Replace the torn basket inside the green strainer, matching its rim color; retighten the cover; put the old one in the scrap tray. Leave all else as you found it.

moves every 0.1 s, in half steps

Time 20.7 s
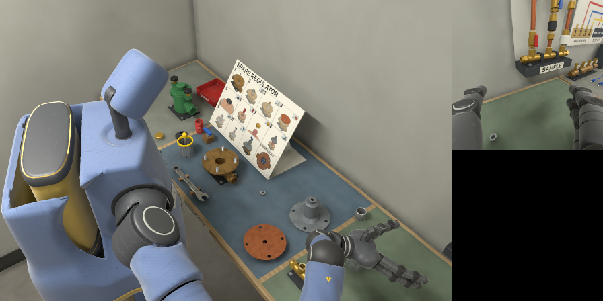C543 R621766428595529509508504400152t500408677i515590678m485590678e529755304

R497494503t500501500i500499500m500499500
R494494508501500502500t500509500i500491500m500491500
R492494513503500503500t500512500i500488500m500488500
R492492513504500505500t500511500i500489500m500489500
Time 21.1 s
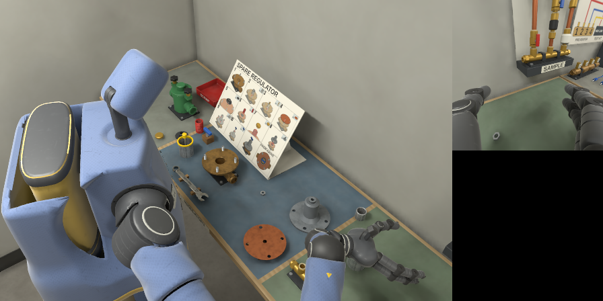C543 R620766430595530510509506401139t500418677i515580679m485580679e532755306

R494488506504502505500t500509499i500490499m500490499e541502537
R495488504504504505500t500507499i500489499m500489499e544488532
R494490508504502505500t500506500i500489500m500489500e536456522
R494490508504502505500t500506500i500488500m500488500e533432511
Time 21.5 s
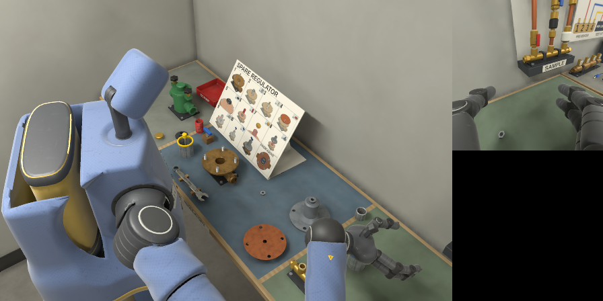C543 R619765431594533511508510401118t500427677i515567678m485567678e540751312

R495490504504504505500t500507500i500488500m500488500e532424507
R494492502502504506500t500508500i500488500m500488500e525430507
R493492504502502506500t500508500i500488500m500488500e513440502
R492492509504502505500t500509500i500488500m500488500e512446498
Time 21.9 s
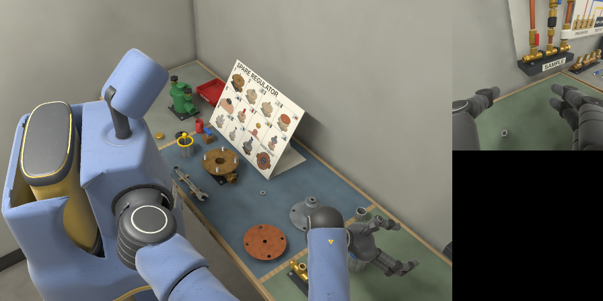C543 R619764431593535510506513401094t500436677i515553678m485553678e546736314

R492492507504502505500t500509500i500488500m500488500e508450499
R492490509504502507500t500509500i500488500m500488500e508444504
R491490511504502507500t500509500i500488500m500488500e510434505
R490488509506504506500t500510500i500488500m500488500e509426508
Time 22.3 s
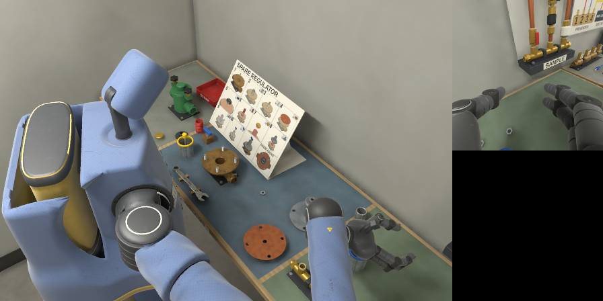C543 R618763432592538511504517402069t500447677i515539678m485539678e550723317

R490488509507504508500t500511500i500495500m500495500e502436506
R490488509505502509500t500512500i500495500m500495500e500452500
R490490509504502507500t500512500i500497500m500497500e498464501
R490490509506502506500t500508500i500499500m500499500e501468502
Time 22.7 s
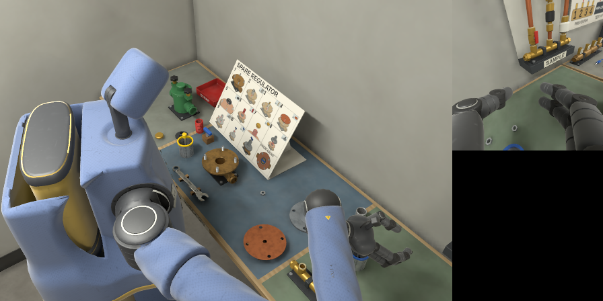C543 R617761434590542511501522403049t500461677i515532678m485532678e552710319

R489490512507502508500t500510498i500490498m500490498e498474501
R486486515510504512500t500504500i500499500m500499500e500460506
R483478520516508516500t500512497i500491498m500491498e502438514
R481476525517510522500t500500501i500504501m500504501e498426513
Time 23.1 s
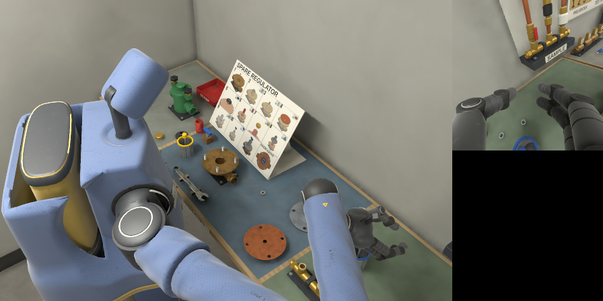C543 R614758437586550512495532405034t500471675i515527677m485527677e553700322

R478472528521510525500e490418516
R476470529521512527500i500505501m500505501e485414511
R474468531521514527500e483410512
R476470531521514527500e475410512
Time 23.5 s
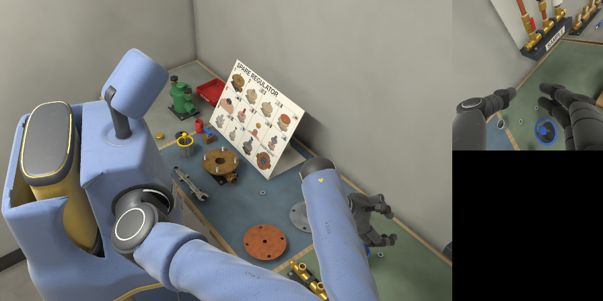C543 R609753443577563513479544413041t500467677i515531678m485531678e552679328

R476470531521514527500e470412512
R476470531521516527500e470420512
R476470531520516529500e469424514
R478470528517516528500e474442510
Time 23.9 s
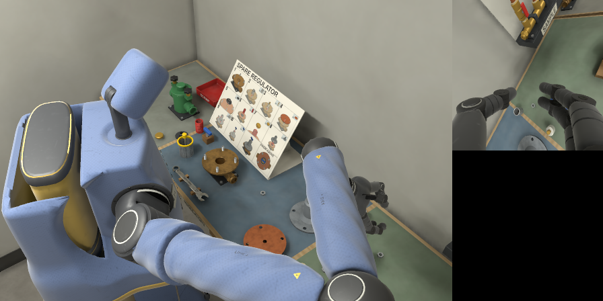C543 R604748450565575515459551424042t500467677i515531678m485531678e546659333

R479472526516516524500e485470507
R483480520513514521500
R491488511
R496494506
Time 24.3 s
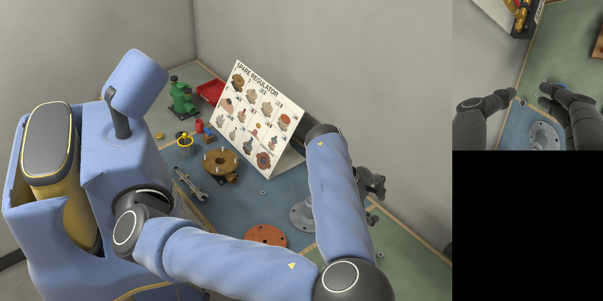C543 R602745453557581516448551432042t500467677i515531678m485531678e544654335

R497496503500500500500
hold
hold
B496503504
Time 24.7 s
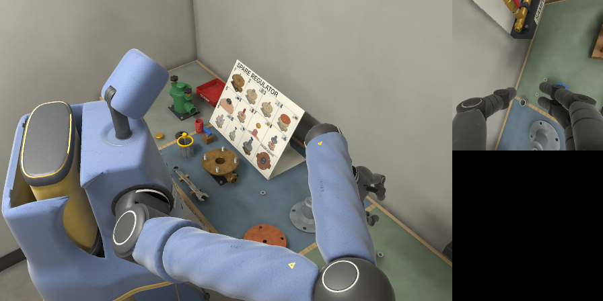C543 R601745453557581517447551432042t500467677i515531678m485531678e544654335

B489509511
B481515518
B474519525
B468524531
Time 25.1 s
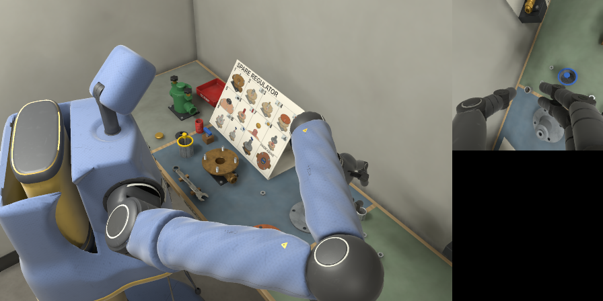C543 R591744470556581520452551428042t500467677i515531678m485531678e542653346

B462529537
B456532542
B451535547
B448538550
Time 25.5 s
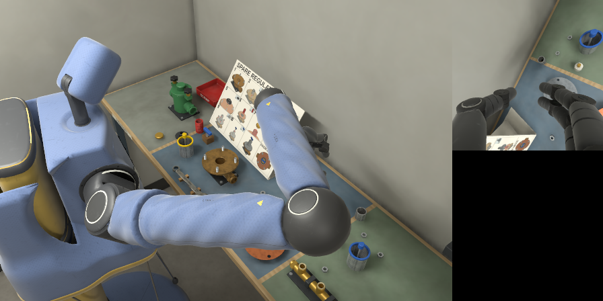C543 R567745502552581527462551423042t500467677i515531678m485531678e535654371

B446540552
B444540553
B443541554
R497498499 B444540554
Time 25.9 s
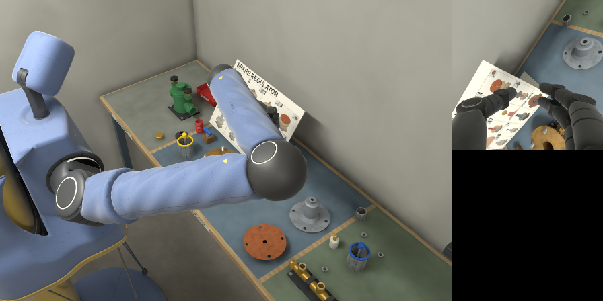C543 R531745537547581535475551418042t500467677i515531678m485531678e521654402

B446539552
B449537549
B453534545
B458531540
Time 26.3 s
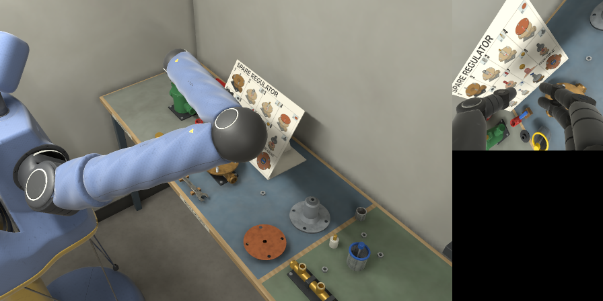C543 R495745562542581541487551415042t500467677i515531678m485531678e504654429

B464527535
B470523529
B477518523
B484512516
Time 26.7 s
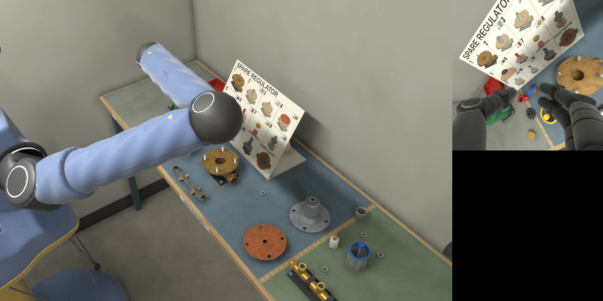C543 R473745575539581545494551414042t500467677i515531678m485531678e491654444

B491506508
hold
hold
hold
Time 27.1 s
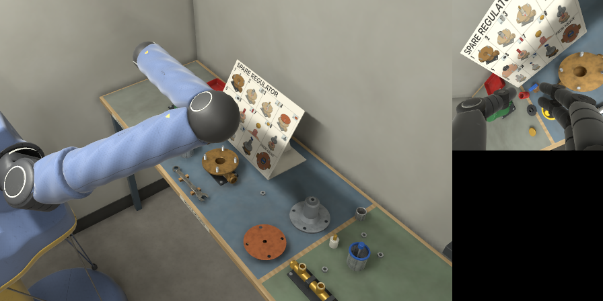C543 R472745576538581545494551414042t500467677i515531678m485531678e489654445

hold
hold
hold
hold
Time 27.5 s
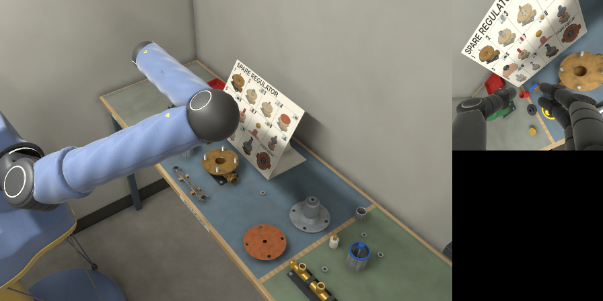C543 R471745576538581545494551414042t500467677i515531678m485531678e489654446

hold
R491496526505522515500
R487494550508544531500
R483494564508554537500
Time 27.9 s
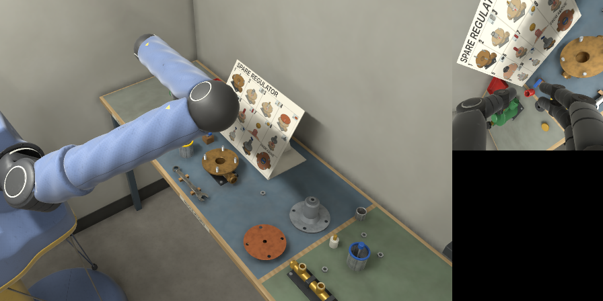C543 R470745582534585541469551420042t500467677i515531678m485531678e489652453

R483494564508558537500e490482573
R483494564508562537500e473460572
R485492564507562536500e473466572
R485494564506562532500e484490574
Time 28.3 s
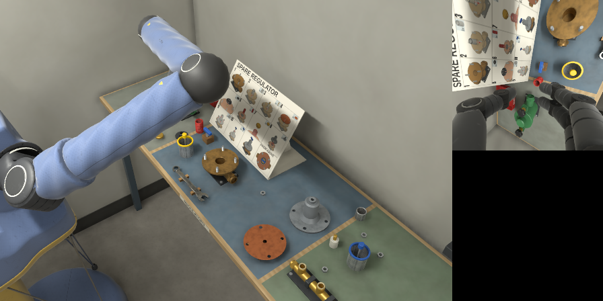C543 R466744596527591531424540448042t500467677i515531678m485531678e484645470

R485496564504564532500e478486576
R485496564503566530500e468478577
R483492566502566527500e475490579
R483494564500566525500e478504583
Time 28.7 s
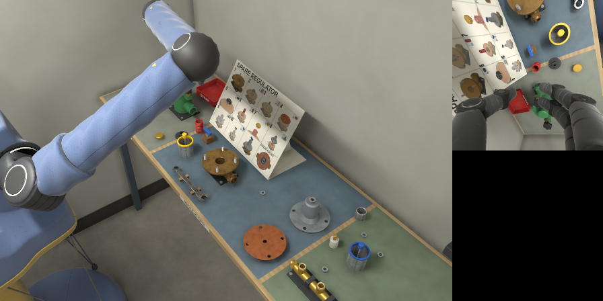C543 R463744611518596521402520493042t500467677i515531678m485531678e478642488

R483496564498566526500e465492582
R485496564497568522500e464494583
R483494564496568520500e460496584
R485498564493568519500e457500587
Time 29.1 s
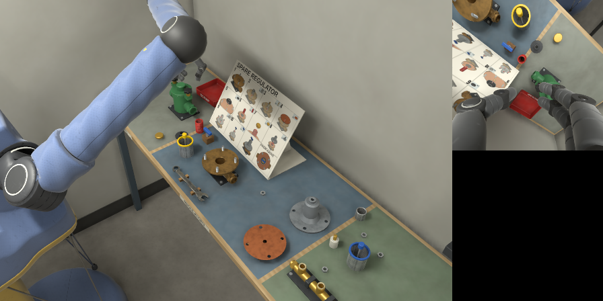C543 R460744624509599511409504542042t500467677i515531678m485531678e470640506

R485498564493568517500e449500590
R485504564492566515500e449506590
R485510557491562511500e460524586
R489520539492544507500e481534565
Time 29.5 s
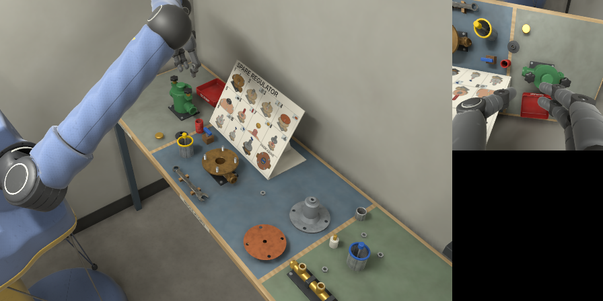C543 R457745637501600501439500579042t500467677i515531678m485531678e459641525

R494528521497522503500
R498526507500508500500
R496518501
R496510499500500500500
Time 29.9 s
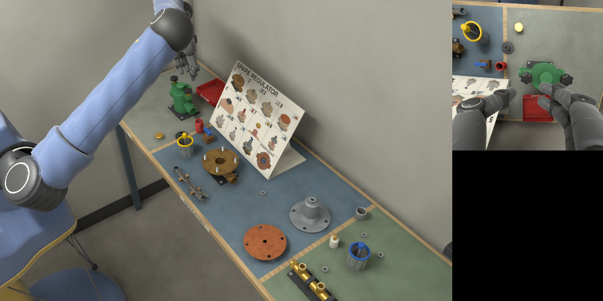C543 R457751639500600500444500583042t500467677i515531678m485531678e459646529

hold
hold
hold
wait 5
R494496500
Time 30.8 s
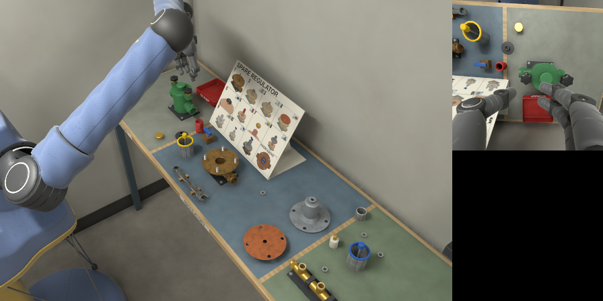C543 R457751639500600500444500583042t500467677i515531678m485531678e460646530

hold
hold
hold
R494512496500534500500
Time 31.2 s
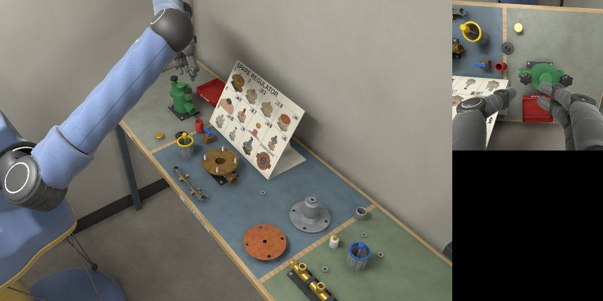C543 R457751639500600500444500583042t500467677i515531678m485531678e459646530

R491530492500570500500e528540502
R491540490500584500500e532548502
R489540491500588500500e532550502
R489538491500588500500e532552502
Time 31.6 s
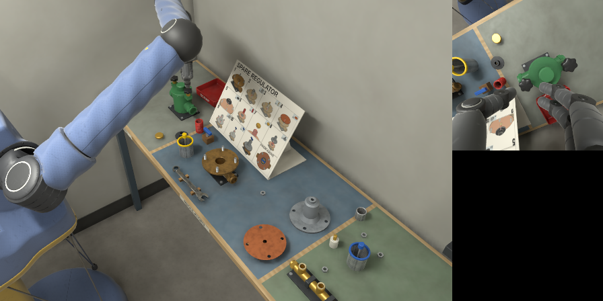C543 R456759637500600500499500600042t500467677i515531678m485531678e466655529

R489536493500582500500e527548504
R492532494499556498500e516532503
R495524497500528500500e505514503
R496512499500512500500
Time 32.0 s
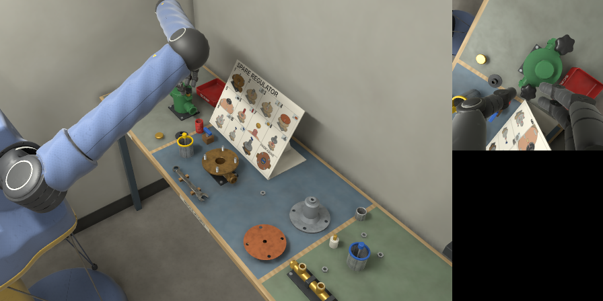C543 R455767636500600500541500591042t500467677i515531678m485531678e470660529

hold
hold
hold
R497504499t500505500i500495500m500495500e499500503
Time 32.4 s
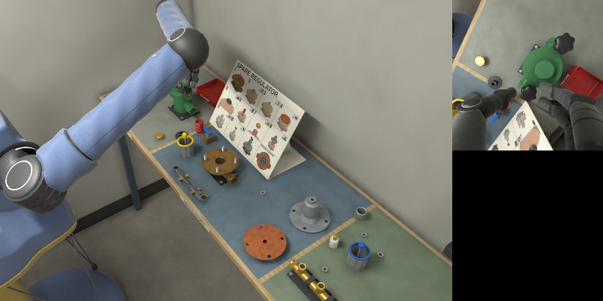C543 R454767636500600500543500590042t500467677i515531678m485531678e469661529

R497510499e495496504
R497508499t500505500i500495500m500495500e493494504
R496504501t500505500i500495500m500495500e492492502
Rt500505500i500495500m500501500
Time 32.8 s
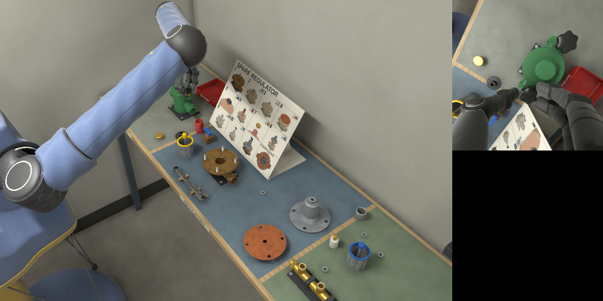C543 R454769636500600500543500590030t500474677i515525678m485527678e468658529

R497496499t500505500i500495500m500501500
R497494499500498500500t500505500i500495500
R497496499500494500500t500500499i500495500
R498496501500484500500t500508497i500494498m500493498
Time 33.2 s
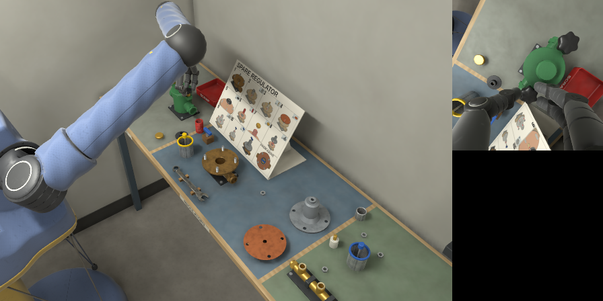C543 R454769636500600500539500592026t500476677i515521679m485528678e468658529

R498496501500468500500t500524489i500483493m500480494
R498498501500440500500t500538480i500472487m500470488e487484504
R498496501502414499500t500539478i500474487m500470487
R498496501502408499500t500540477i500475488m500470487e489486504
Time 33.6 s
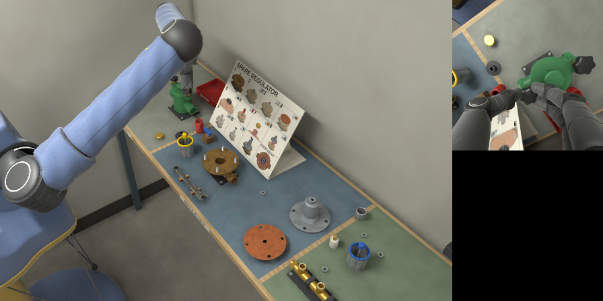C543 R454769635500600500491500600018t500479676i515516676m485524677e465654529

R499496503500412500500m500470487
R499494504500410500500t500539477
R497494505500404500500
R497494505502400499500e471468507
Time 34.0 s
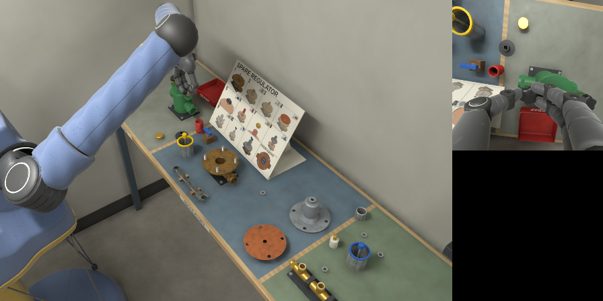C543 R455769635500600500430500571018t500479676i515515676m485524677e462650529

R496494506502396499500
R494494506502392499500
R494494506500392500500e462468512
R492494507500392500500e456464514
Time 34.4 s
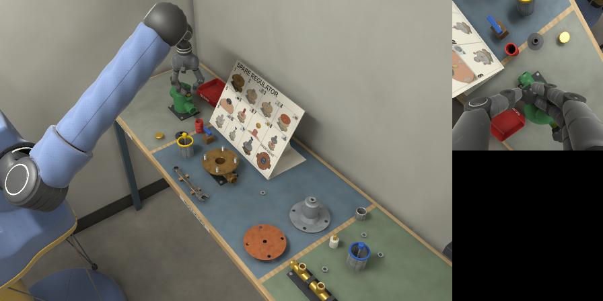C543 R456769635500600500400500500018t500479675i515515676m485524677e455641530

R490494507500392500500e458468513
R487494506502392499500e460470513
R487494504502392499500i500475487e460470513
R486494502500392500500e456472514
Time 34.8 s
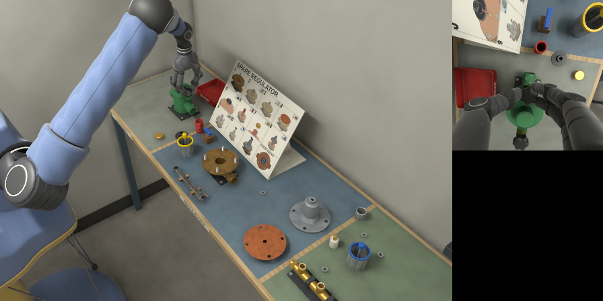C543 R456769636501600500430500428018t500479676i515515676m485524677e446633532

R484494503501392502500e455474517
R484494501501394502500
R483494499500398500500e468486512
R482494497500400500500e486498509
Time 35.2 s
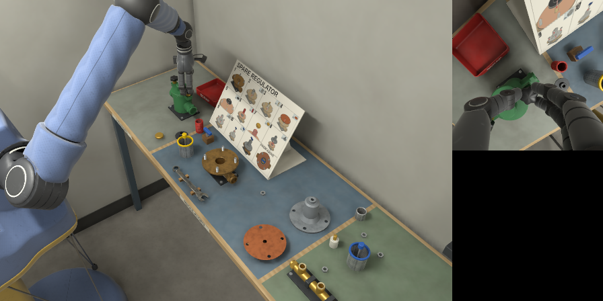C543 R456769637501600500500500400018t500479675i515515676m485524677e437628535

R484494495500402500500e499504504
R484494495499402503500e503506503
R485494492498402501500e504506505
R487494492500402500500e504506505
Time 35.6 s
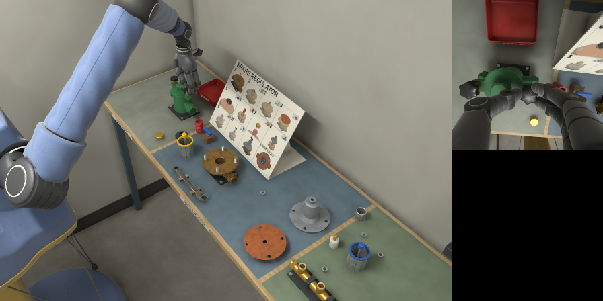C543 R455769637501600501567500425018t500479675i515516676m485524677e436627535

R487494492498402501500e503506503
R489494491498404501500e504508505
R491494490498404501500e505506503
R493494490498404501500e505506503
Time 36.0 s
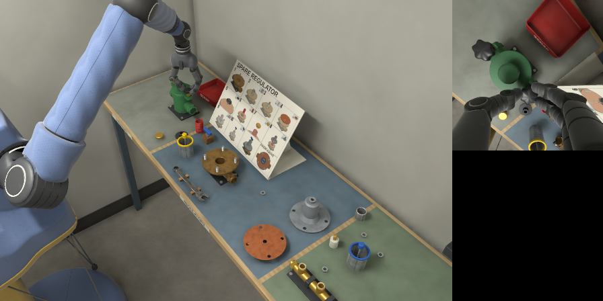C543 R454769637501600500599499488018t500480675i515516676m485525677e436627535

R494494489498418501500e505506503
R497494490499456503500
R497494490499486503500
hold
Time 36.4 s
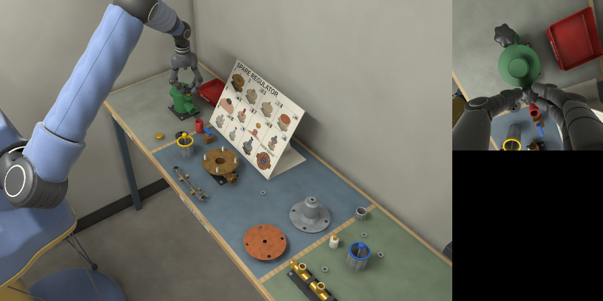C543 R454769637500600500598500518018t500480675i515516676m485525677e436627534

hold
R498492492500502500500t500524489i500483493m500480493
Rt500504498i500497499m500496499e515512500
R499490492t500499500i500501500m500501500
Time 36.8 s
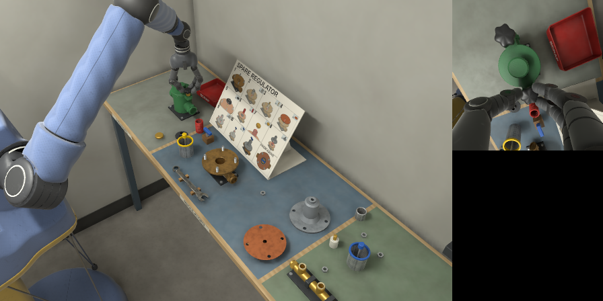C543 R454769637500600501598500518021t500479675i515518677m485526678e437628534

R499486492498506501500t500498500i500502500m500502500
R500482494498524501500t500497500i500502500m500503500
R499480498500546500500t500494500i500507500m500506500
R498486501500576500500t500492500i500509500m500504500
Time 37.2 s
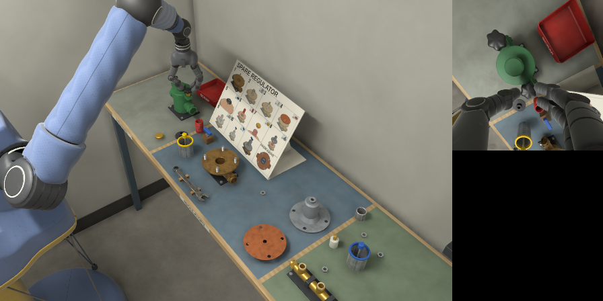C543 R455765636500600501600500493031t500474676i515523677m485530678e439628532

R496494501498598501500t500494501m500501500
R496498501498606501500t500496501i500505501
R499498503499608498500
R498498501499608498500
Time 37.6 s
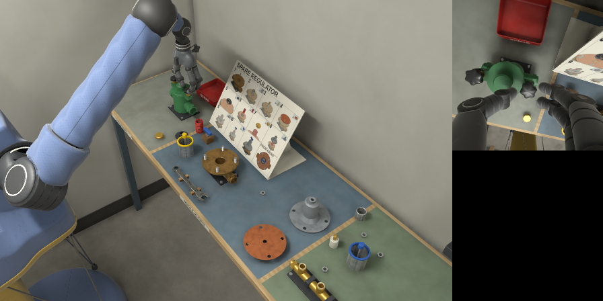C543 R455765636500600500564500423039t500469677i515530678m485530678e449635530

R496498499500608500500
R496498499500606500500
R498498501500604500500e529538505
R498498501500602500500
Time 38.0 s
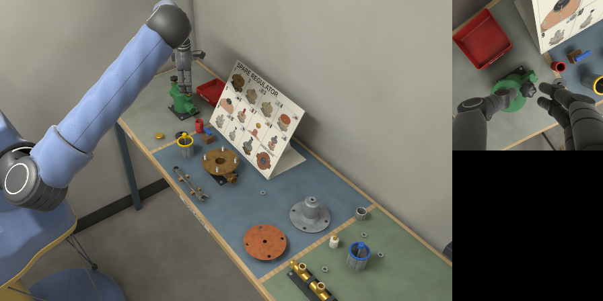C543 R455765636500600501490501400039t500468677i515531678m485530678e457643529

R496498501500602500500
R498498501498604501500
R497498499498604501500e521536508
R496498499499602498500
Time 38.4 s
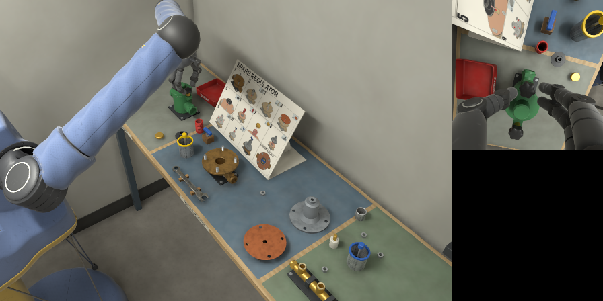C543 R455765636500600500423500436039t500468677i515531678m485530678e463651529

R496496499499600498500
R497498499500598500500
R497498499500598500500e517534507
R497498499498598501500
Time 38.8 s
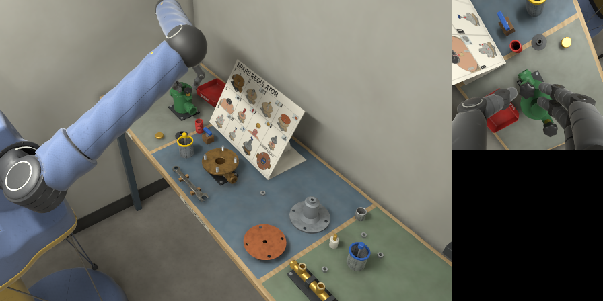C543 R455765636500600500400500506039t500468677i515531678m485530678e468658529

R496498499500598500500
R496498501500600500500e513532506
R496498499500600500500
R496496499500598500500
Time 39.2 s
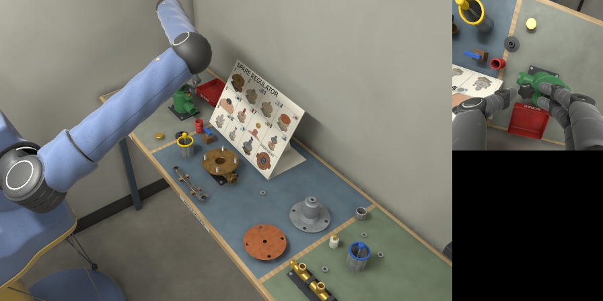C543 R455765636500600501431500572039t500468677i515531678m485530678e471664529

R497498499500596500500e511528507
R498498501498594501500
R496498501500590500500e501510508
R496498499500586500500e497502505
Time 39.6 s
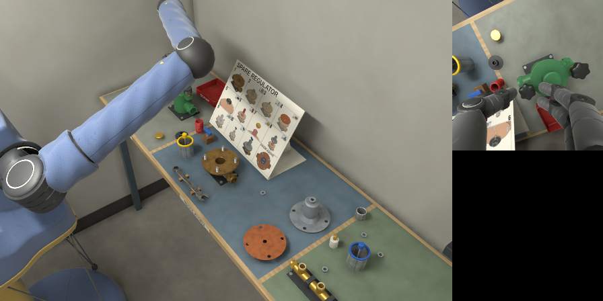C543 R455765636500600500493500600039t500468677i515531678m485530678e473668529

R496494499500586500500e492490502
R496498499500584500500e496498506
R496502499500578500500e495494504
R497508499500572500500e486476502
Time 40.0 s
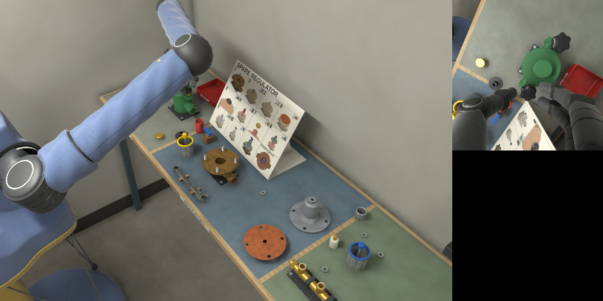C543 R455766636500600500552500586039t500468677i515531678m485530678e472665529

R497506499500550500500e484474503
R496500501500522500500
hold
hold
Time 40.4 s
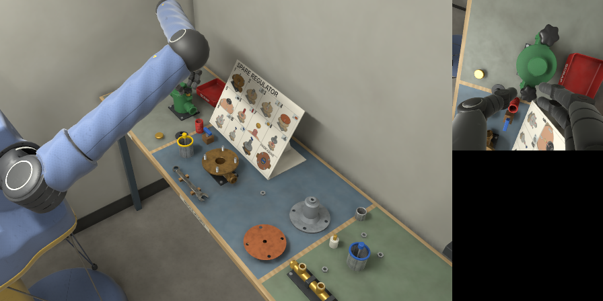C543 R454767636500600500565500576039t500468677i515531678m485530678e470662530

R499498498t500501500i500499500
R497502499t500505500i500495500m500496500e498498501
R497508499e495494504
R496506499t500505500i500495500m500496500e493492504
